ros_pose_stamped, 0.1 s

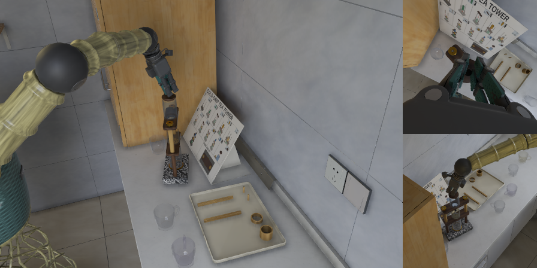R 792 108 1193, 33 9 -94, 26 -97 0, 15. Camera 519 -1140 1775, 26 81 -53, 94 -33 -4
pose: {position: {x: 0.7919, y: 0.1084, z: 1.1930}, orientation: {x: -0.977, y: -0.128, z: -0.171, w: 0.021}}
gripper: {position: 0.0147}

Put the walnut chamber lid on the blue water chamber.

pose: {position: {x: 0.7922, y: 0.1081, z: 1.1878}, orientation: {x: -0.976, y: -0.128, z: -0.175, w: 0.021}}
gripper: {position: 0.0086}
